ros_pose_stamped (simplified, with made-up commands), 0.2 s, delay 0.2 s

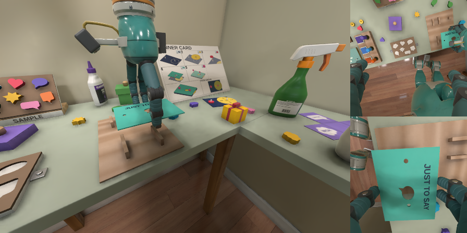R 417 -11 86, 0 0 -100, 96 28 0, 92, tips 0 -56 146, 12 53 146, -12 53 147. L 369 239 423, 0 0 -100, 0 -100 0, 126, tips 0 75 145, 12 -74 147, -12 -74 147. Base. Head -13 29. Camera 183 -20 188, 86 -19 -48, -22 -98 0
right_pose: {position: {x: 0.4170, y: -0.0110, z: 0.0858}, orientation: {x: 0.601, y: 0.800, z: 0.001, w: 0.000}}
right_gripper: {position: 0.0917}
right_thumb: {thumb_x: 0.0000, thumb_y: -0.0560, thumb_z: 0.1457}
right_index: {index_x: 0.0115, index_y: 0.0526, index_z: 0.1463}
right_middle: {middle_x: -0.0115, middle_y: 0.0529, middle_z: 0.1465}
left_pose: {position: {x: 0.3693, y: 0.2388, z: 0.4229}, orientation: {x: 1.000, y: 0.001, z: 0.000, w: 0.000}}
left_gripper: {position: 0.1261}
left_thumb: {thumb_x: 0.0000, thumb_y: 0.0751, thumb_z: 0.1454}
left_index: {index_x: 0.0115, index_y: -0.0741, index_z: 0.1465}
left_middle: {middle_x: -0.0115, middle_y: -0.0741, middle_z: 0.1465}
base: {forward: 0.0000, left: 0.0000, turn_left: 0.000}
head: {pan: -0.220, tilt: 0.501}

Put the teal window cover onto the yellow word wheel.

right_pose: {position: {x: 0.4586, y: -0.0872, z: 0.0881}, orientation: {x: 0.624, y: 0.781, z: 0.001, w: -0.001}}
right_gripper: {position: 0.0887}
right_thumb: {thumb_x: 0.0000, thumb_y: -0.0544, thumb_z: 0.1458}
right_index: {index_x: 0.0115, index_y: 0.0509, index_z: 0.1464}
right_middle: {middle_x: -0.0115, middle_y: 0.0523, middle_z: 0.1466}
left_pose: {position: {x: 0.3692, y: 0.2384, z: 0.4234}, orientation: {x: 1.000, y: 0.001, z: 0.001, w: 0.000}}
base: {forward: -0.0003, left: 0.0001, turn_left: 0.000}
